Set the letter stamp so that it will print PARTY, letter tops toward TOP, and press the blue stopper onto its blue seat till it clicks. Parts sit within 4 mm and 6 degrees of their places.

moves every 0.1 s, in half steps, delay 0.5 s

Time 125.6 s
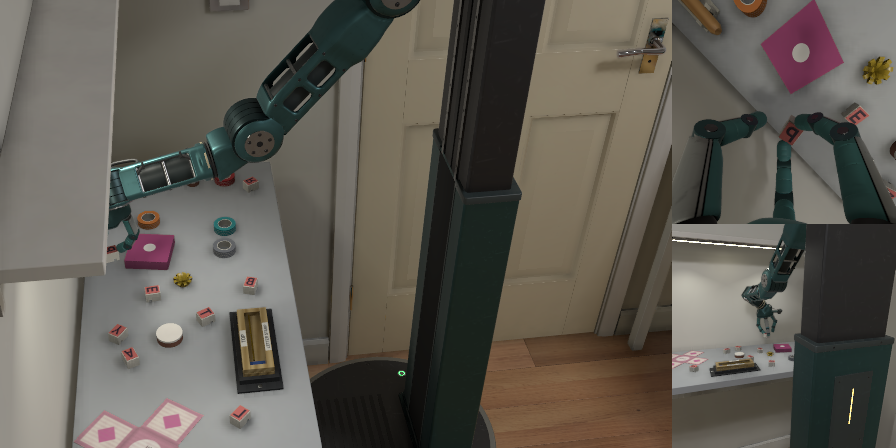C538 R400791598491598519542521412036t500468652i520512653m479512653e473720592

R545498479458564533500
R549500478455564530500
R552500477452564524500
R557500474450564518500
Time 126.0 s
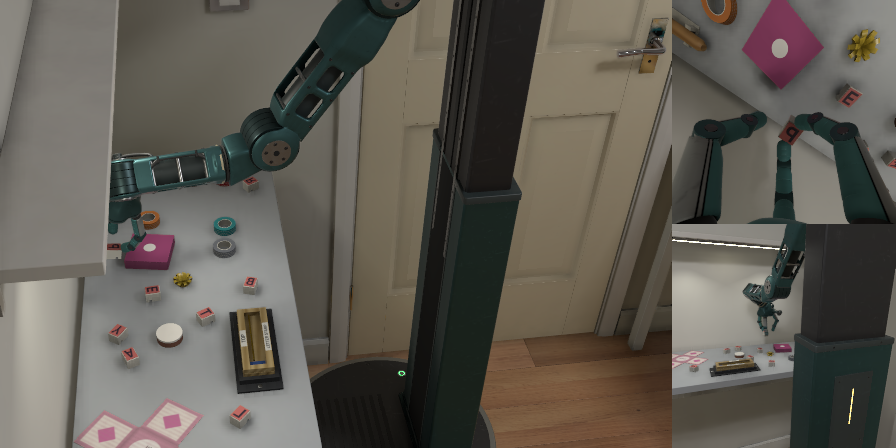C538 R406787596473596506503507400036t500468652i520512653m479512653e484729596

R559500473448564513500
R564502470446564504500
R567502469444564497500
R567500467444562490500
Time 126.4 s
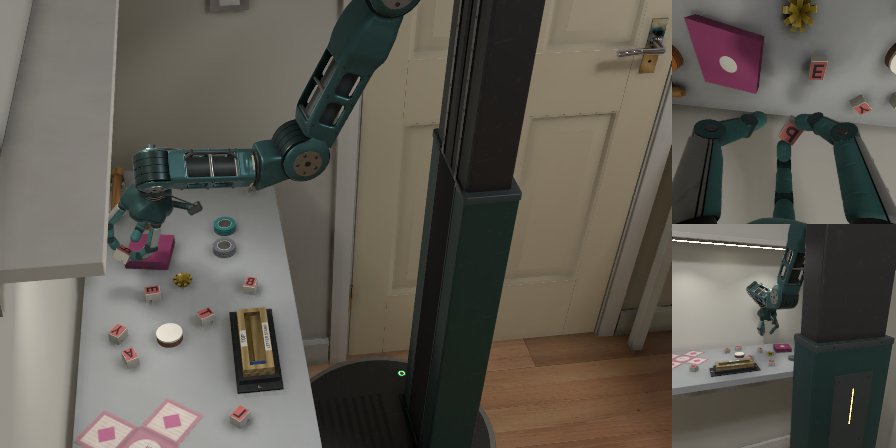C538 R414787591455589495465478409036t500468652i520512653m479512653e498736600

R569500468445562489500
R570500466447562483500
R572500466446562478500
R568500465448560473500
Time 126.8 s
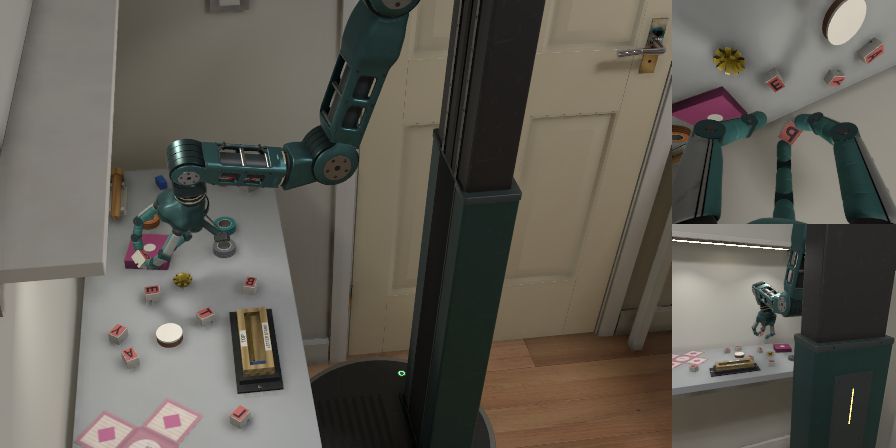C538 R426786585444582487434447447036t500468652i520512653m479512653e510740604

R568500465452560466500
R563500468458560459500
R559500468465558453500
R553500471471558447500
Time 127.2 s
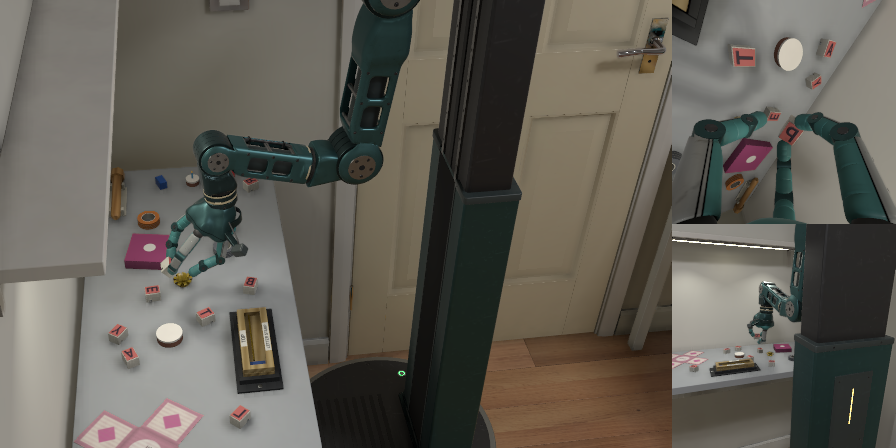C538 R441786578445581481417444502036t500468652i520512653m479512653e522741608

R548500474479556443500
R543502476488556439500
R538502479495556437500
R533506481504556436500
